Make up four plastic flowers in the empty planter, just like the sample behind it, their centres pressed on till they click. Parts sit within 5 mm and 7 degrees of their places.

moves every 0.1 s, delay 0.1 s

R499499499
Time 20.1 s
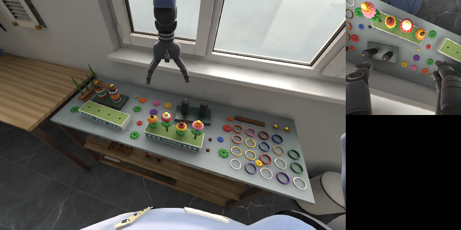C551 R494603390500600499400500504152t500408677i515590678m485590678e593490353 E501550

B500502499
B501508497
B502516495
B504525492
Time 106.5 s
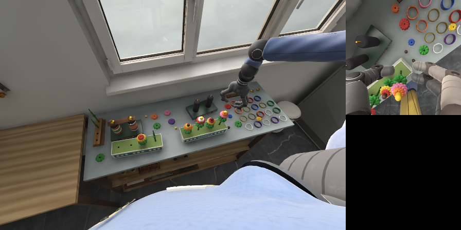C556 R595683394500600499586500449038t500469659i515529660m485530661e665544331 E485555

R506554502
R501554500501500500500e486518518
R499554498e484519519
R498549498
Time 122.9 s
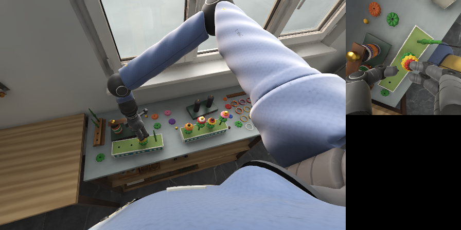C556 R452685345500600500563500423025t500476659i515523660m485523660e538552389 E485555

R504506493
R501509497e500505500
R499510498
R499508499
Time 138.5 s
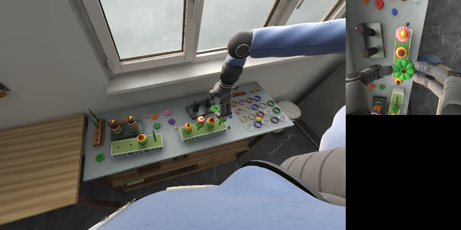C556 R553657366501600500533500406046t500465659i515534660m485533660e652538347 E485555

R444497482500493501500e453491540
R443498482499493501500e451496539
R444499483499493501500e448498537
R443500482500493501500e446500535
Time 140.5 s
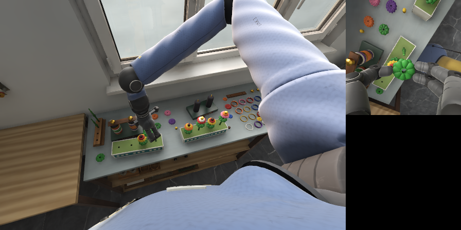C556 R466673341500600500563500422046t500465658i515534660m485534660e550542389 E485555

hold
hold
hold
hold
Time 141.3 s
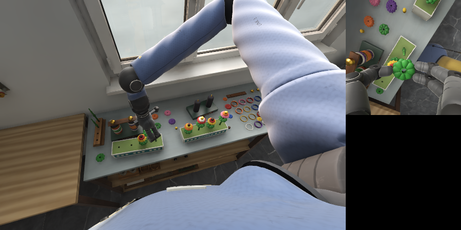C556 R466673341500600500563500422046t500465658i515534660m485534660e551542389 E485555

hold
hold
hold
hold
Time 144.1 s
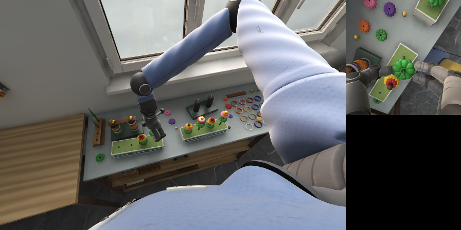C556 R472684347500600500563500422047t500464659i515534660m485533660e558549389 E485555

R499506499
R499512499
R499516499
R499516499
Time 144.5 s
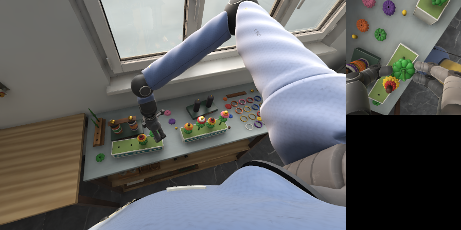C556 R472689347500600500563500422047t500464659i515534660m485533660e557553389 E485555

R499515498
R499512498
R499506499
R500502499
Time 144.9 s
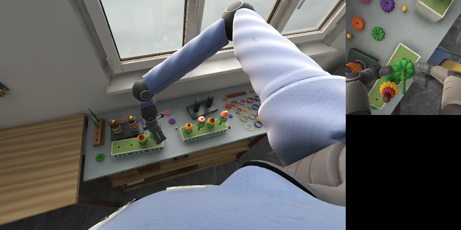C556 R472694347500600500563500422047t500464659i515534660m485533660e557557389 E485555

hold
hold
Rt500502499i500498499
Rt500501500i500499500
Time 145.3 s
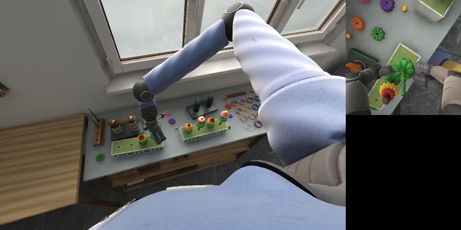C556 R472694347500600500563500422047t500464659i515534660m485533660e557557389 E485555

Rt500499501i500501500m500501500
Rt500498503i500502503m500502502
Rt500499502
Ri500501502m500502501
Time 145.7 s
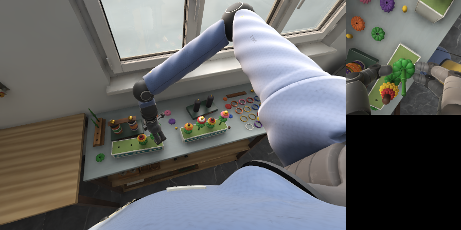C556 R472694347500600500563500422050t500463662i515536662m485535662e557557389 E485555

Ri500501501m500502502
hold
Rt500499500
hold
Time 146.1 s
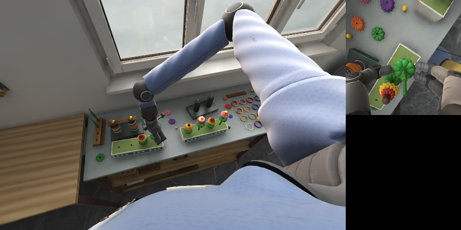C556 R472694347500600500563500422051t500463662i515537663m485537663e557557389 E485555

hold
R499491499
R499482499
R499471499e505478501
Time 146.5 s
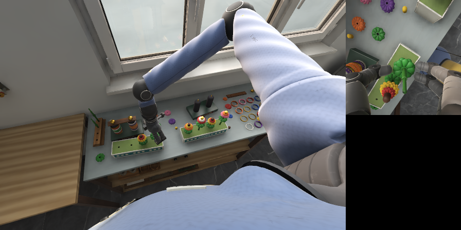C556 R472692347500600500563500422052t500462662i515537663m485537664e557556389 E485555

R500464499e506473501
R501462503
R502468509
R504476515499496500500
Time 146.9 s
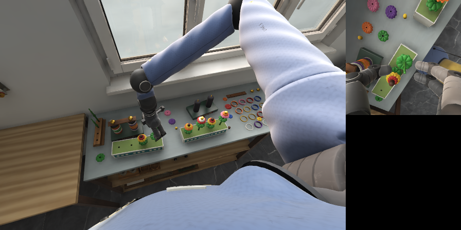C556 R473677349500600501563501422052t500462662i515537663m485537664e561544389 E485555

R505485520499492500500
R508493531500487499500e519487498
R510497540501484499500e522488498
R512498547501483500500e526489497
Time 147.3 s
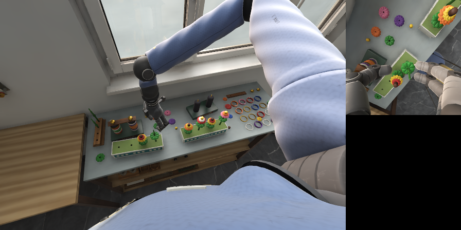C556 R476674362500600500575500434052t500462662i515537663m485537664e568539388 E485555

R514498550500483500500
R514500550500482500500
R513502547501482500500
R512507543501482500500
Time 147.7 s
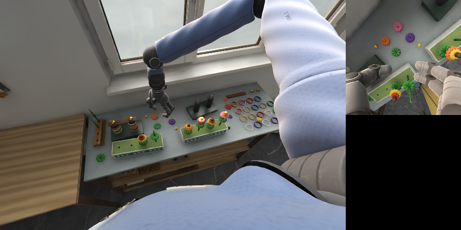C556 R482675382500600499590500456052t500462662i515537663m485537664e577537386 E485555

R510512537501482500500
R508518531501483500500e501506500
R507523528501485500500e497508501
R506532526501491500500
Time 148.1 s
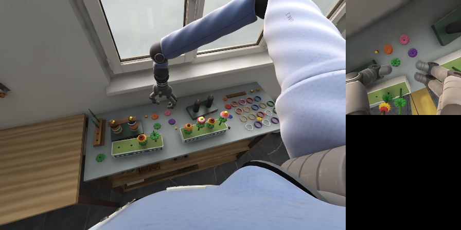C556 R487682397500600499598500479052t500462662i515537663m485537664e577537386 E485555

R506541524
R505549519
R504551513
R502550507e495544500
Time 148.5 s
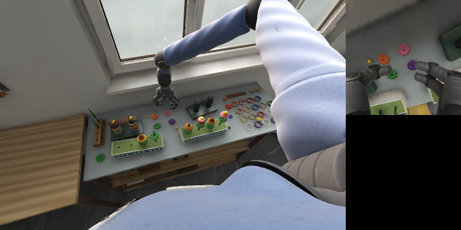C556 R489701405500600499598499482052t500462662i515537663m485537664e574550387 E485555

R500547503e501548497
R500536501
R500524500
R499512498
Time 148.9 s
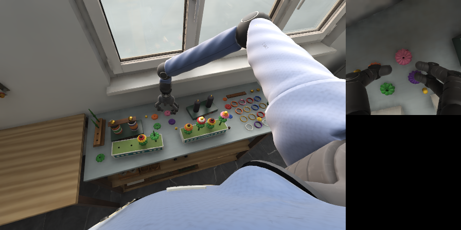C556 R490718407500600499598499482052t500462662i515537663m485537664e573565386 E485555

R499503498
hold
hold
hold
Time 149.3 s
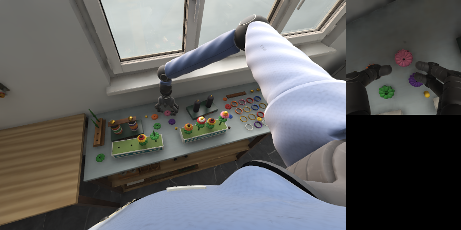C556 R490719407500600500598500481052t500462662i515537663m485537664e573566386 E485555

hold
hold
R500506505t500501499i500500499m500499499
R501514510
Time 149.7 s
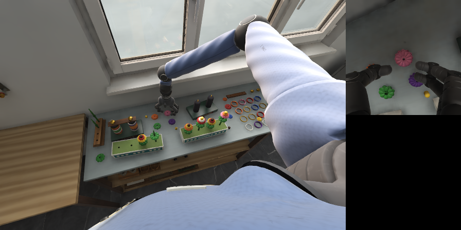C556 R490720408500600500598500481052t500462662i515537663m485537663e573566386 E485555

R501517510
R500514508
R500511503
R500508499
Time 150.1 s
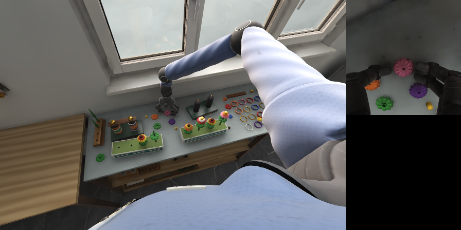C556 R490727411500600499598500481051t500463661i515536662m485536663e571571386 E485555

R499503499
hold
Rt500499500
Ri500499501
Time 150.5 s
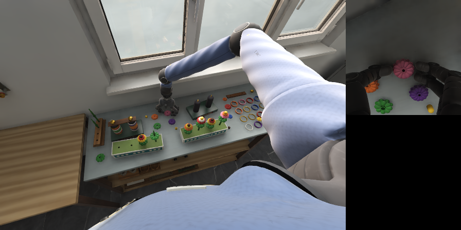C556 R490727411500600500598499481051t500463660i515537662m485536662e570572386 E485555

Rt500499501
hold
hold
Rt500506498i500494498m500494498
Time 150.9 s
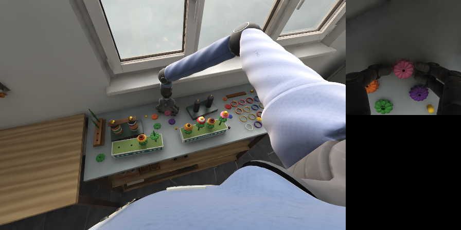C556 R490727411501600500598499481051t500462661i515536662m485536662e570571386 E485555

hold
R500501499
Rt500498500i500499499m500499499
Rt500499500i500498499m500498499
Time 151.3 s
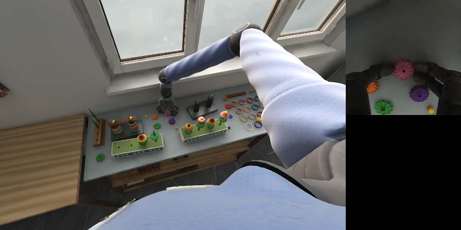C556 R490728411500600500598500481044t500466659i515532660m485532660e570572386 E485555

hold
Rt500501500
Rt500502500
hold
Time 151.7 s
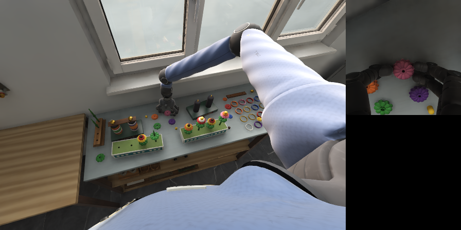C556 R490728411500600500598500481045t500465659i515532660m485532660e570572386 E485555

hold
hold
hold
R499492499
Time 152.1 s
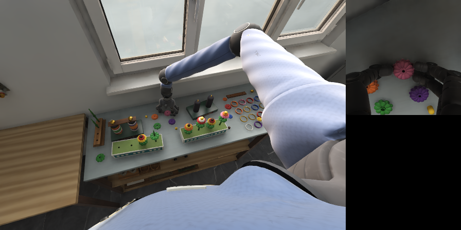C556 R490728411500600500598500481044t500465659i515532660m485532660e570572386 E485555

R499483499
R499472499
R500465498
R499455496
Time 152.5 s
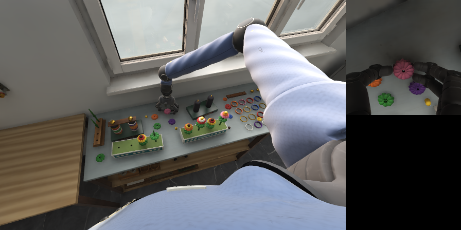C556 R490718411500600500598500481044t500465659i515532660m485532660e573565386 E485555

R499448494e509469502
R497445492e509466501
R496445488e508467500
R494446484e508469499
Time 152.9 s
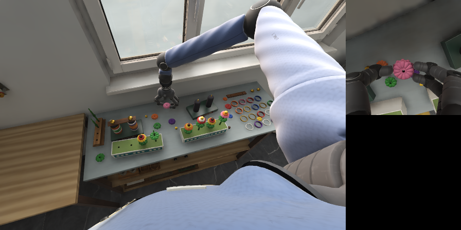C556 R489696408500600500598500481044t500465659i515532660m485532660e578551386 E485555

R493449479e506472499
R491455474499503499500e504477498
R489457471500507500500e502478498
R489469465499511499500e499490499
